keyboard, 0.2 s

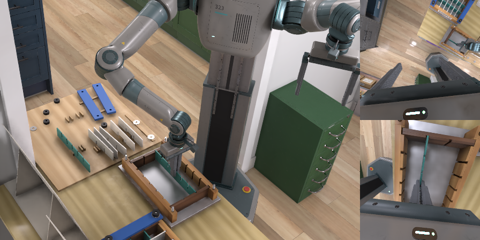R 79 1405 1334, 0 100 1, -80 0 -60, 3. L 488 867 1170, 0 100 0, -96 0 28, 128. Base. Camera 2320, 5 65 76, 100 -7 0

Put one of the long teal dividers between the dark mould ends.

R> f3 x3
